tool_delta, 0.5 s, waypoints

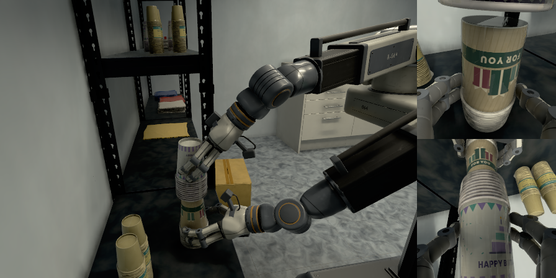R -48 262 507, -68 73 9, -14 0 -99, 60, tips 0 -41 146, 12 38 147, -12 35 147. L -46 429 507, -87 34 35, 37 0 93, 68, tips 0 46 145, 12 -37 147, -12 -41 146. Camera 482, -1 36 93, 100 3 0

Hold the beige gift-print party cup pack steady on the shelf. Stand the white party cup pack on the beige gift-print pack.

R502499509498506502485t500511499i500491499m500492499 L500500500500500500485t500488499i500510499m500509499
